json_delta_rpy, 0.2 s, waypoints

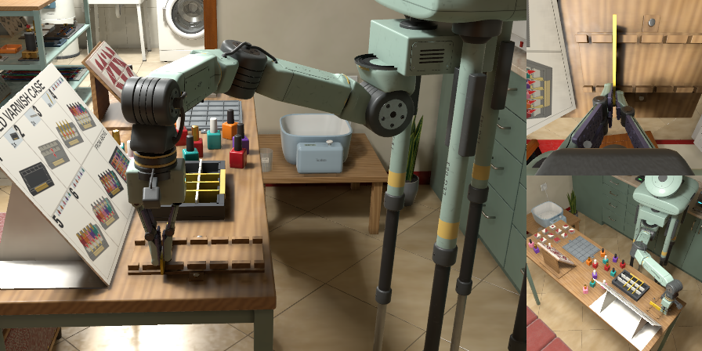R 745 374 44, 0 0 -100, -98 18 0, 3. Base. Camera 790 1277 562, -21 -89 -40, -97 22 1

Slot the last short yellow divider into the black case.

{"arm": {"position": {"x": 0.0, "y": 0.0, "z": 15.6}, "grip": 0.00}, "base": {"forward": -0.2, "left": -0.1, "turn_left": 0.0}}
